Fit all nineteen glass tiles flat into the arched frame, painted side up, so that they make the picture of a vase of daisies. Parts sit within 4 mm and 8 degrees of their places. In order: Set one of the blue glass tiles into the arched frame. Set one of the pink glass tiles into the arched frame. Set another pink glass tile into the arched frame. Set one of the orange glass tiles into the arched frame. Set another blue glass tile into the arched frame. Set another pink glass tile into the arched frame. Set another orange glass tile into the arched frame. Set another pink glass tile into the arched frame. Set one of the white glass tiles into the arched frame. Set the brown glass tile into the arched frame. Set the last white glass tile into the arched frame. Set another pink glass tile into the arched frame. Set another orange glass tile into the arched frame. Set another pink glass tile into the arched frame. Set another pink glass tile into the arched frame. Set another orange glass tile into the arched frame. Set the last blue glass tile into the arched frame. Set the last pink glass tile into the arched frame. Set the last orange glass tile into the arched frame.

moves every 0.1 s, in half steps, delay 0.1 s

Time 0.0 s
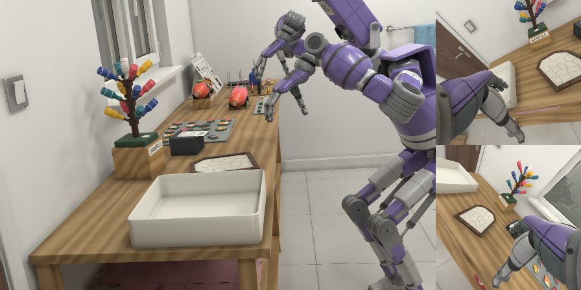C516 R547572725500600500402500479096t515488623i521606624m504606625r487607622e574551800 L544587615500600500598500521096t515512623i521394624m504394625r488393622e619579583

hold
L502500498
L511498493498500498500
L524494480494502497500
L539490467492504495500e539482486
L556490457491504493500e558476481
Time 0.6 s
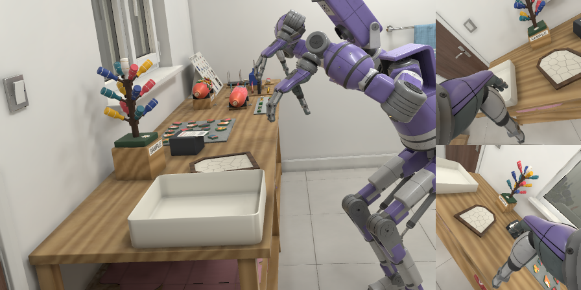C516 R547572725500600500402500479096t515488623i521606624m504606625r487607622e574551800 L546586613501600498598499521096t515512623i521394624m504394625r488393622e622578582

L573488450489504491500e574472481
L589486446487504489500e584476484
L603488445487506485500e596476487
L615492448490506483500e607480494
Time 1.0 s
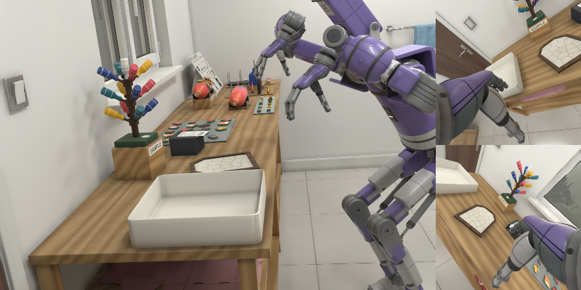C516 R547572725500600500402500479096t515488623i521606624m504606625r487607622e574551800 L562584602507599490598495518096t515512623i521394624m504394625r488393622e637573578

L623496455492506483500e616482503
L626500465494506483500e618488511
L627506474497506484500e617500521
L624510485501506484500
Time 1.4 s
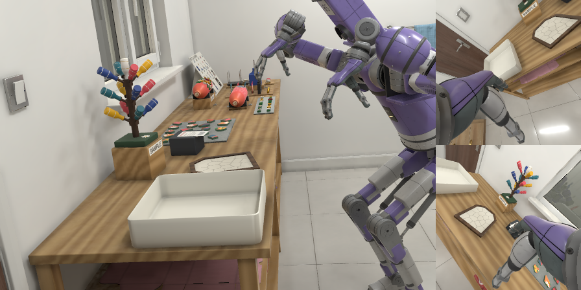C516 R547572725500600500402500479096t515488623i521606624m504606625r487607622e574551800 L588583592518597482598485514096t515512623i521394624m504394625r488393622e662569578

L615514497505506484500
L604516506507506487500e591512540
L589516510507506491500e575522539
L573516513509504493500
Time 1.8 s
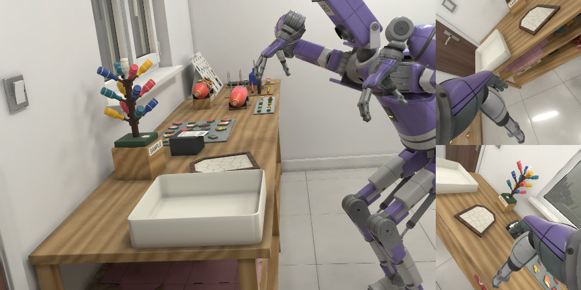C516 R547572725500600500402500479096t515488623i521606624m504606625r487607622e574551800 L613586591527595483596475509096t515512623i521394624m504394625r488393622e685572586

L557516513509504495500
L541512514507504495500
L523506508
hold
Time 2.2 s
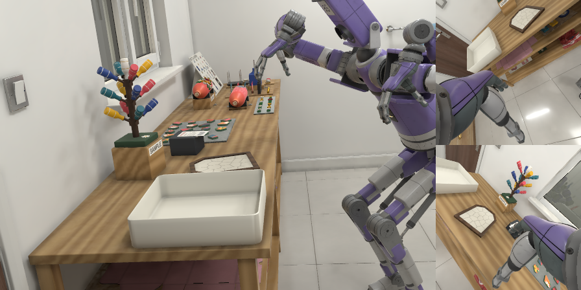C516 R547572725500600500402500479096t515488623i521606624m504606625r487607622e574551800 L627589594530595487595470504096t515512623i521394624m504394625r488393622e697575593

hold
hold
L500500500
R502502498498498498500
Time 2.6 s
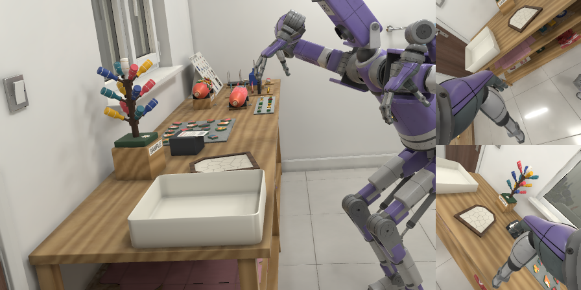C516 R547572725500600500402500479096t515488623i521606624m504606625r487607622e574551800 L628589594530594488595470504096t515512623i521394624m504394625r488393622e697576594

R507506493496496496500
R509510487495496491500
R516512481493492487500e504496502
R522514478490490483500e507496507
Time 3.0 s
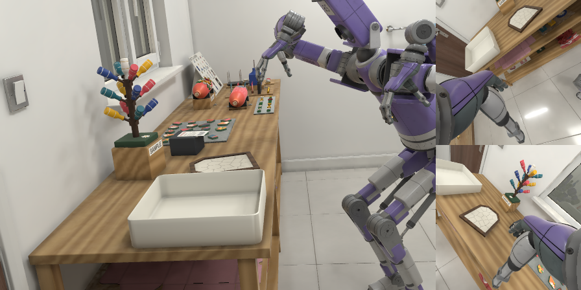C516 R549574722505600497403504476096t515488623i521606624m504606625r487607622e573552800 L628589594530594488595470504096t515512623i521394624m504394625r488393622e698576594

R527516472484490478500e505502507
R533518467480488474500e503506506
R540516461476486472500e505506507
R546512456473488467500e504506504
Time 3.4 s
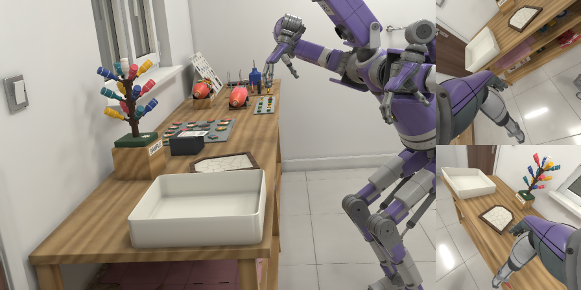C516 R556577715522597486407516466096t515488623i521606624m504606625r487607622e574552802 L628589594530594488595470504096t515512623i521394624m504394625r488393622e698575594

R548504454469490461500e505504507
R551494452464492456500e507506509
R551482450460494454500e507508511
R547470448456498450500e507508511
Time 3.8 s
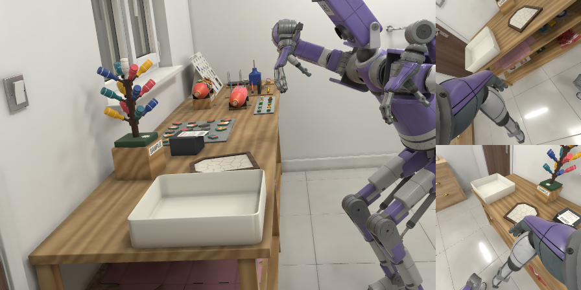C516 R568576704550580467417532454096t515488623i521606624m504606625r487607622e575553803 L628589594530594488595470504096t515512623i521394624m504394625r488393622e697576594

R537456449451506447500e509510511
R522442454449512443500e511512515
R504430456445520439500e511510513
R477422464446528437500e513510515
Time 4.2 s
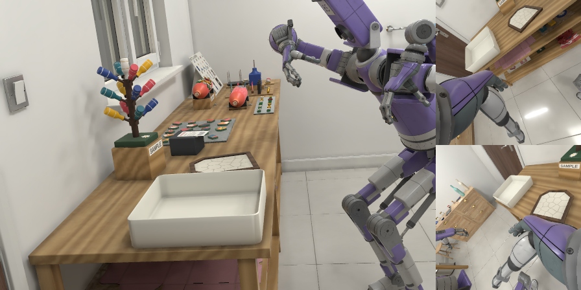C516 R576564693572538442430544444096t515488623i521606624m504606625r487607622e577555805 L628589594530594488595470504096t515512623i521394624m504394625r488393622e698575594

R448418475446536435500e513512515
R419422488446544433500e513510513
R393434504448552435500e513514515
R372450520452560437500e513514515
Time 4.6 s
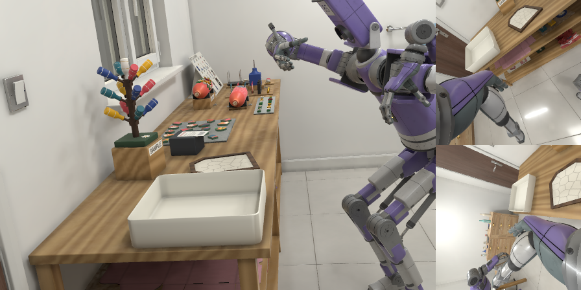C516 R562545687555477420438553442096t515488623i521606624m504606625r487607622e579557808 L628589594530594488595470504096t515512623i521394624m504394625r488393622e697576594

R364468538459564446500e511508509
R363484552466568455500e511508511
R372500564475570464500e509508509
R383518574487572469500e507506507
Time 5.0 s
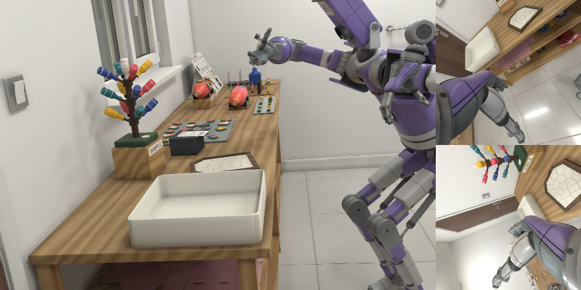C516 R530537696499442419435562457096t515488623i521606624m504606625r487607622e582559810 L628589594530594488595470504096t515512623i521394624m504394625r488393622e697576594

R398538581499570470500e507502507
R414558586507568465500e506502505
R432566586512564459500
R451562574514558455500e489496491
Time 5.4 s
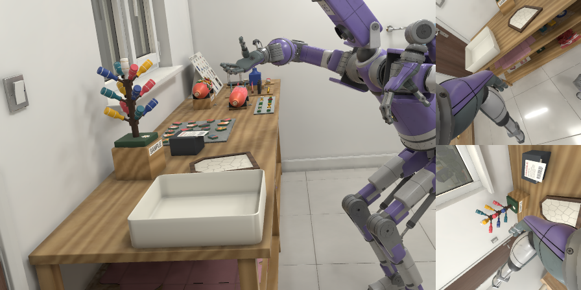C516 R507548715446449433438578491096t515488623i521606624m504606625r487607622e583560812 L628589594530594488595470504096t515512623i521394624m504394625r488393622e698575594

R464550559511554451500
R463554557504554440500
R450578582496562429500
R448610612493564421500
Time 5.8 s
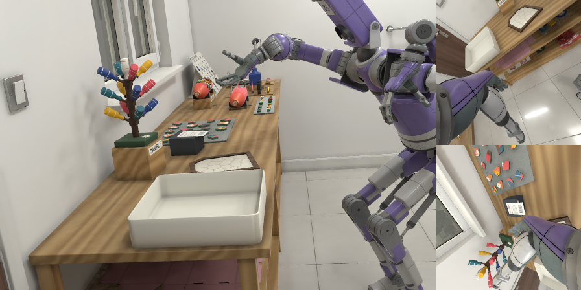C516 R497562731409483461476596514096t515488623i521606624m504606625r487607622e580557808 L628589594530594488595470504096t515512623i521394624m504394625r488393622e698575594

R458630631491564419500
R482624627491558425500e487504489
R505610615489554429500e489500489
R523594603486550432500e491502491
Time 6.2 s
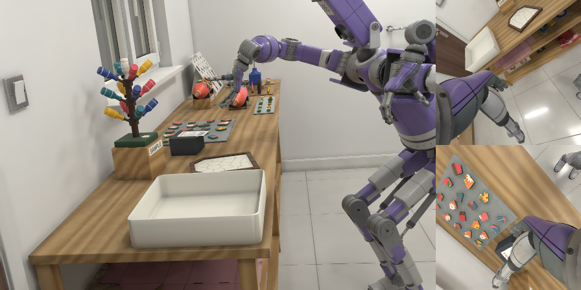C516 R490591760407538504538593504096t515488623i521606624m504606625r487607622e576557805 L628589594530594488595470504096t515512623i521394624m504394625r488393622e698575594

R534580589486548438500e491502491
R541566578483546442500e491500491
R544550564481542448500e489502491
R542536550480536454500e493506493
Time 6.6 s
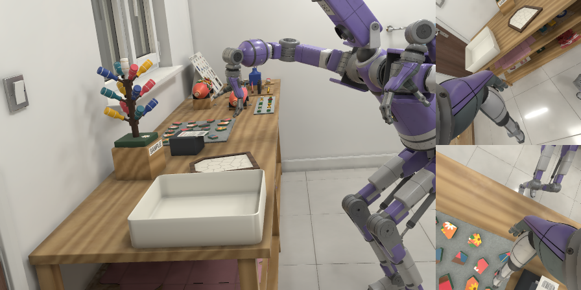C516 R499608779439575524571566475096t515488623i521606624m504606625r487607622e574557803 L628589594530594488595470504096t515512623i521394624m504394625r488393622e698575594

R538524542482534460500e493506493
R535514533481530466500e496502496
R531508529481528470500e496502496
R526502522482524474500e496506496
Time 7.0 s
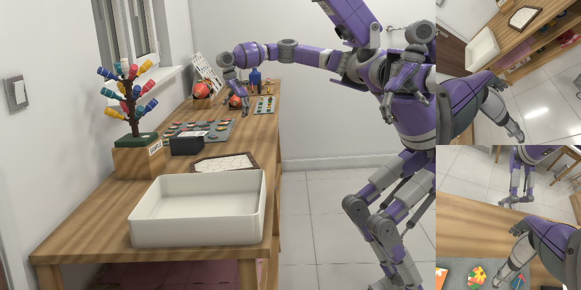C516 R509614788469592523577538448096t515488623i521606624m504606625r487607622e573558802 L628589594530594488595470504096t515512623i521394624m504394625r488393622e697576594

R520500518484522478500e496506496
R517496516486518483500e498502496
R513494513485516487500e496500496
R509494511487514489500e496502496
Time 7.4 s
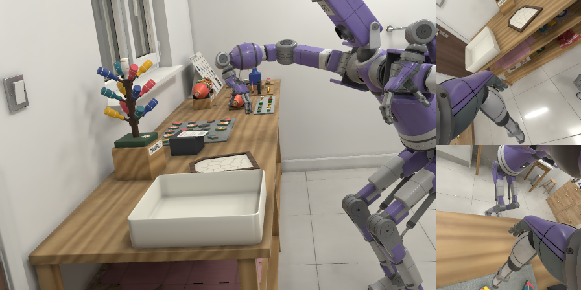C516 R514613791487598514572519433096t515488623i521606624m504606625r487607622e571559801 L628589594530594488595470504096t515512623i521394624m504394625r488393622e698576594

R507494507491510493500e498502500
R506496505495508493500
R504496504496506496500
hold
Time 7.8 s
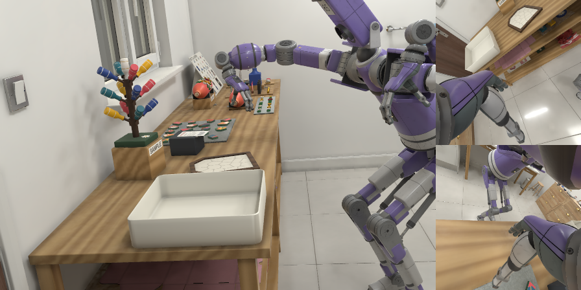C516 R516612792493599508567510427096t515488623i521606624m504606625r487607622e571560801 L628589594530594488595470504096t515512623i521394624m504394625r488393622e698575594

hold
hold
B500499501
B500497503
B500493506
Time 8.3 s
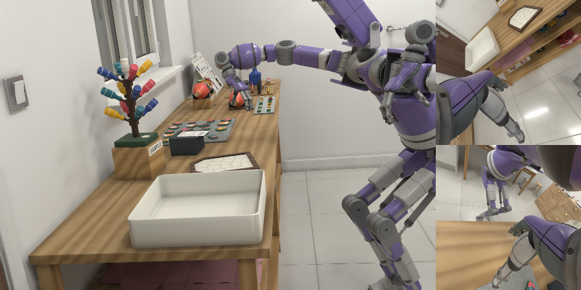C516 R516612792494600507567510426096t515488623i521606624m504606625r487607622e571560801 L628589595530594488595470504096t515512623i521394624m504394625r488393622e698575594

B501489509
B501486511
B502483514
B502481517
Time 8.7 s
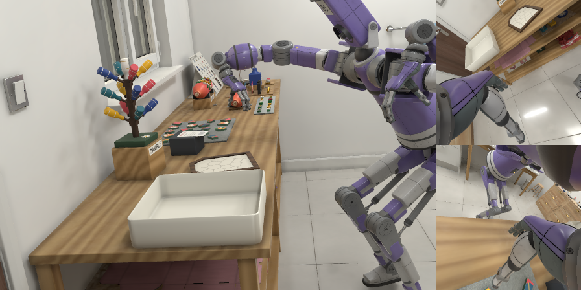C516 R512612793493600507569510428096t515488623i521606624m504606625r487607622e567560802 L630589598531594489595470507096t515512623i521394624m504394625r488393622e699575599

B502478519
B502475522
B502472524
B502469527
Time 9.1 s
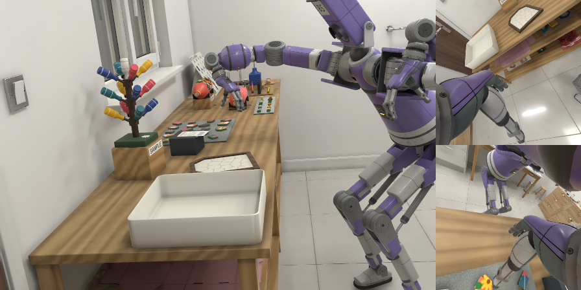C516 R504612793493600507573510433096t515488623i521606624m504606625r487607622e559560806 L633589606531594491595470512096t515512623i521394624m504394625r488393622e702575610

B503467528
B503465530
B503464530
B504463532
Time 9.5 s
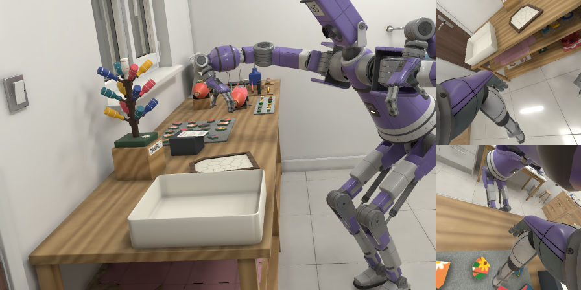C516 R493612793492600506579510439096t515488623i521606624m504606625r487607622e547560810 L638589618532594493593470520096t515512623i521394624m504394625r488393622e706575627

B504462533
B504461533
B504460534
B504460535
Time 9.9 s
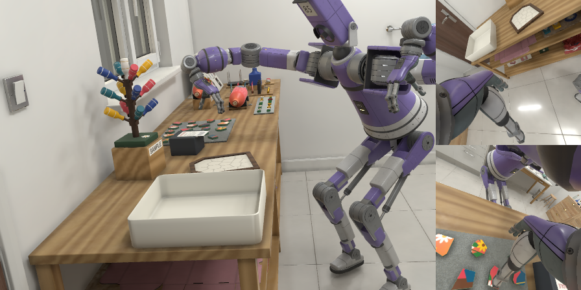C516 R480612791492599506584510447096t515488623i521606624m504606625r487607622e532560814 L641589631532595497591470530096t515512623i521394624m504394625r488393622e708575647

B503462533
B504461533
B504462533
B503464531
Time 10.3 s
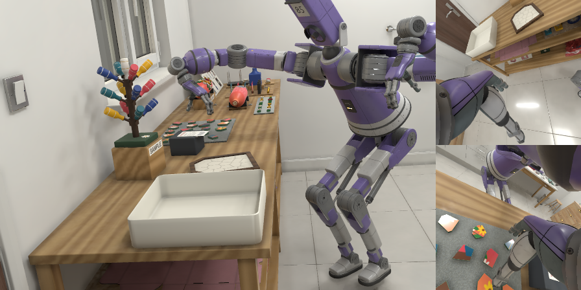C516 R466612789491600505589510456096t515488623i521606624m504606625r487607622e516560816 L644589646533595500587470539096t515512623i521394624m504394625r488393622e709575669

B503465530
R502498500 B503466530
B503467528
B503470526
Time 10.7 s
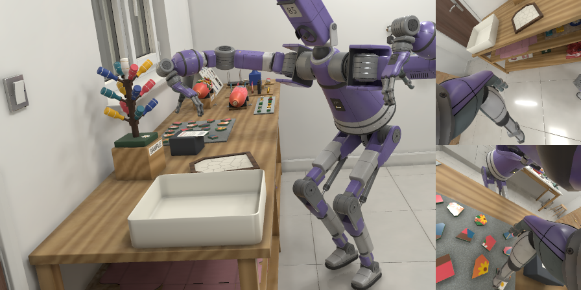C516 R455612785491600504593510465096t515488623i521606624m504606625r487607622e502560817 L645589659533594503583470546096t515512623i521394624m504394625r488393622e707575688

B503472524
B502475521
B501478519
B501481517
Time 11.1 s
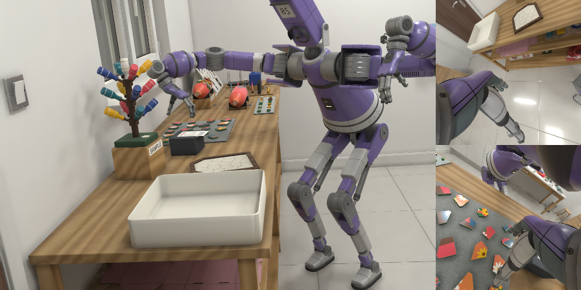C516 R446612782491600503595510471096t515488623i521606624m504606625r487607622e491560817 L644589669532594505580470552096t515512623i521394624m504394625r488393622e705575703

B501484514
B501487511
B501490508
B501494505
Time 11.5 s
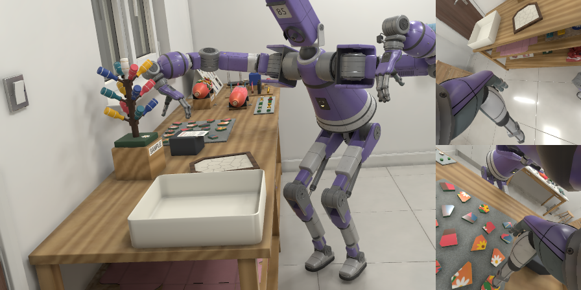C516 R442612779491600503596510475096t515488623i521606624m504606625r487607622e484560816 L644589675532594506578470555096t515512623i521394624m504394625r488393622e703575712

hold
hold
hold
hold
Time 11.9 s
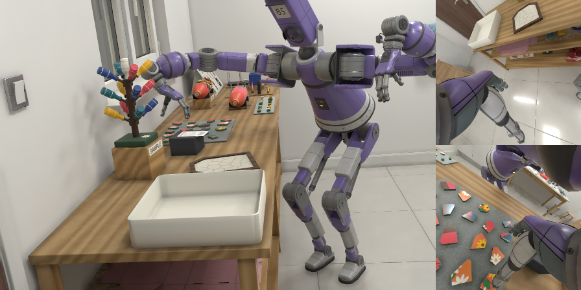C516 R441612779490600503596510475096t515488623i521606624m504606625r487607622e483560816 L644589675532594507577470556096t515512623i521394624m504394625r488393622e702575713

hold
R500496500e500506502 L500498500e505488511
R500484498e497520506 L502486500e511442537
R500468500e498524504 L502468502e513400553
R500454504e500504498 L500454502e509386553
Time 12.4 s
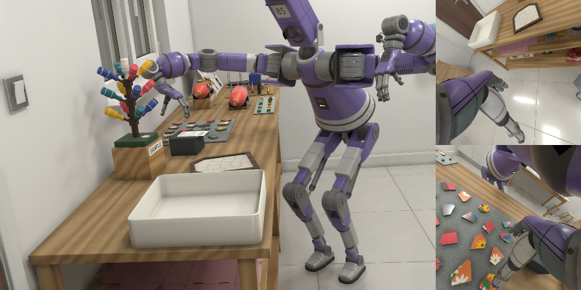C516 R441610778490600503596510476096t515488623i521606624m504606625r487607622e482562816 L644588675532594507577470556096t515512623i521394624m504394625r488393622e703570717

R500452502e502478496 L500454500e504400541
R500462498e503466494 L500462500e501424528
R500470498e504466496 L500470500e502440520
R500468498e505464494 L500468500e500438520
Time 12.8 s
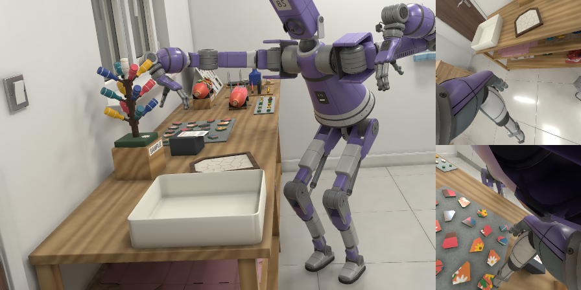C516 R441601779490600503596510475096t515488623i521606624m504606625r487607622e483559815 L644578675532594507577470556096t515512623i521394624m504394625r488393622e704549725

R498466498e503464494 L500466498e498434520
R498474500e503468494 L500472498e498436520
Re502478496 Le499450516
hold
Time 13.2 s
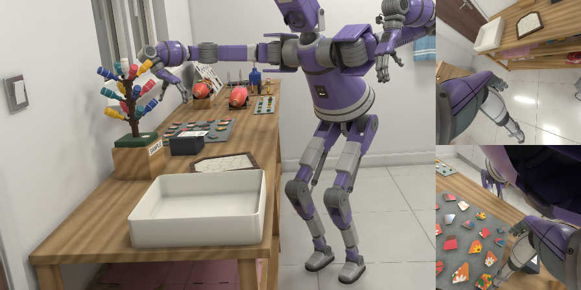C516 R441594779490600503596510475096t515488623i521606624m504606625r487607622e483551814 L644572675532594507577470556096t515512623i521394624m504394625r488393622e704535729

hold
hold
hold
hold
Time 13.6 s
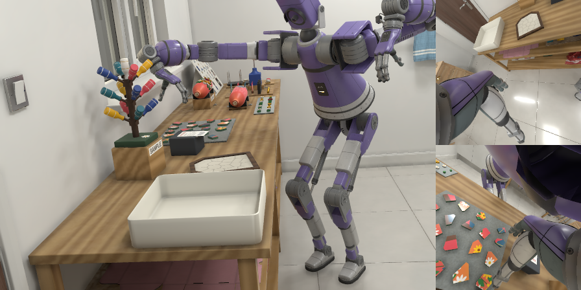C516 R441595779491600503596510475096t515488623i521606624m504606625r487607622e484550814 L644572675532594507577470556096t515512623i521394624m504394625r488393622e704532730

Ri499500500m500493500r500499500
Ri497500500m500467494r500480501
Ri495500500m501445473r501448487
Ri495500500m502449457r502437457
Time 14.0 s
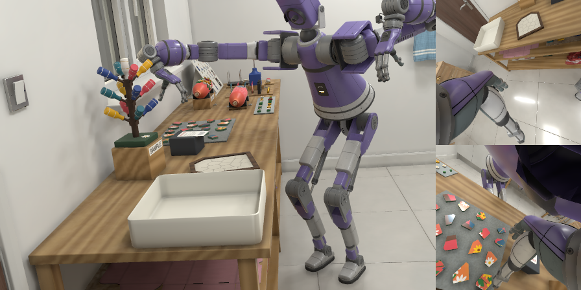C516 R441595779491600503596510475092t515488623i519606624m504584623r488594623e484550814 L644572675532594507577470556096t515512623i521394624m504394625r488393622e704532730

Rm502472461r502459447
Rr502486461
Rm500498492r501498487
Rm500500495r500500495
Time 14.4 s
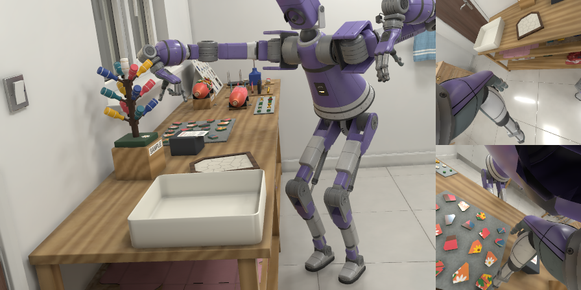C516 R441595779491600503596510475072t515488623i515605624m506543579r490540569e484550814 L644572675532594507577470556096t515512623i521394624m504394625r488393622e704532730

Rm500500496
hold
Rt500501500i500495501
R510500497500494500500t500506502i500488502
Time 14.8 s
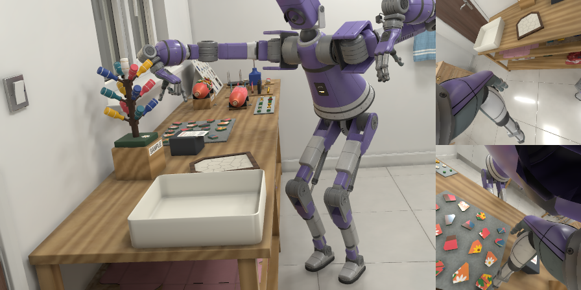C516 R441594779490600503596510475072t515488623i515605624m506543575r490540566e484550814 L644572675532594507577470556096t515512623i521394624m504394625r488393622e704532730

R525502492500486500500t500512501i500484497
R543508488498476500500t500514501i500486494
R564514484498466500500t500511498i500488487
R578528479500458500500t500509493i501488486
